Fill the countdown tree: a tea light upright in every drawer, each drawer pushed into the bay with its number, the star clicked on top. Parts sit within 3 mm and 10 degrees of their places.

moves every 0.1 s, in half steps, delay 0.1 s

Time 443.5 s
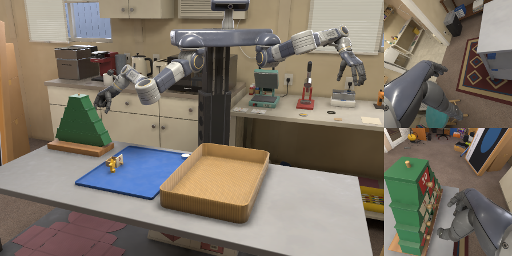C519 R382616660481586453415509551038t515510624i515584625m506543574r490540566l478539559e448580605 L679575645500600500468500595096t515512623i521394624m504394625r487393622l472396602e616530624

R547522484509534485500e565492454
R545522476509534485500e571490457
R543522468507534488500e576484458
R539524459507534488500
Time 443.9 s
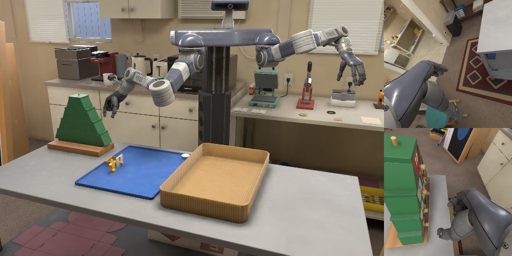C519 R393622656479591465435513575038t515510624i515584625m506543574r490540566l478539559e469578592 L679575645500600500468500595096t515512623i521394624m504394625r487393622l472396602e616530624

R537524453509534485500
R533522446509534485500
R530522439507534486500
R525522429507536486500
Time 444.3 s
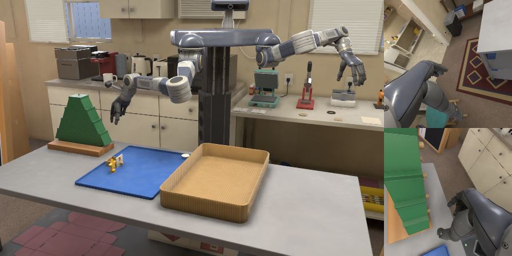C519 R400626646480595475455514588038t515510624i515584625m506543574r490540566l478539559e482574587 L679575645500600500468500595096t515512623i521394624m504394625r487393622l472396602e616530624

R524524424509536485500
R520524416509536487500
R518522411507536488500
R515522405507536486500e492498500
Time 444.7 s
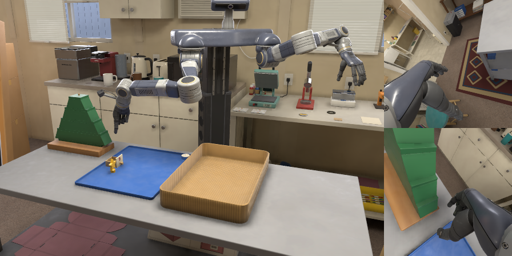C519 R405631629485598486482511598038t515510624i515584625m506543574r490540566l478539559e493574586 L679575645500600500468500595096t515512623i521394624m504394625r487393622l472396602e616530624

R513524399507534486500e475492498
R511524400507534488500e463490499
R512522402507534488500e449490501
R511520408505530488500e445490504
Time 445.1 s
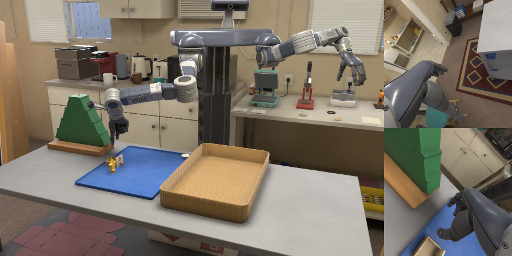C519 R408636607492600495509506599038t515510624i515584625m506543574r490540566l478539559e489573586 L679575645500600500468500595096t515512623i521394624m504394625r487393622l472396602e616530624

R509520421503526489500e440492507
R508518434504522491500e443492511
R507514447502518493500
R504508468499510496500
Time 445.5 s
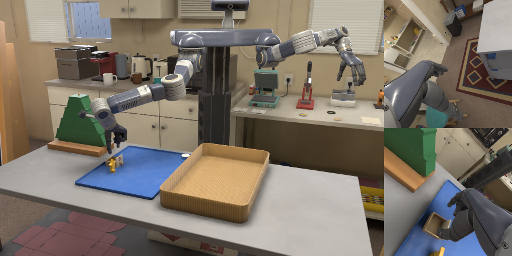C519 R410640592499600501528500596038t515510624i515584625m506543574r490540566l478539559e477572587 L679575645500600500468500595096t515512623i521394624m504394625r487393622l472396602e616530624

hold
hold
R501502498500500500500
R501502498
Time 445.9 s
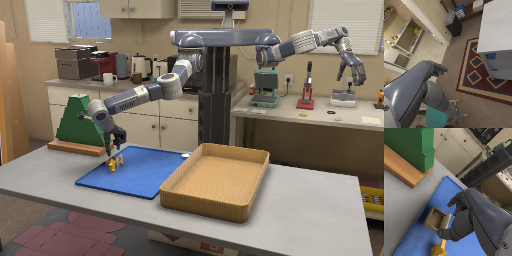C519 R410640589500600500531500595038t515510624i515584625m506543574r490540566l478539559e473571588 L679575645500600500468500595096t515512623i521394624m504394625r487393622l472396602e616530624

hold
hold
hold
R501520498
R502538499
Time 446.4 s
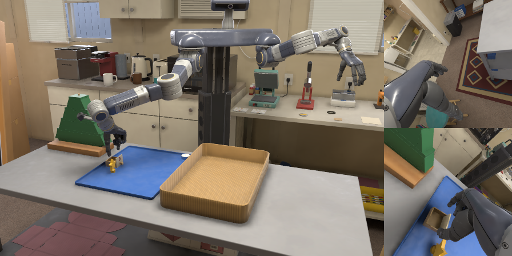C519 R410642589500600500531500595038t515510624i515584625m506543574r490540566l478539559e472572589 L679575645500600500468500595096t515512623i521394624m504394625r487393622l472396602e616530624

R502542499
R501536498
R501532498
R501524498
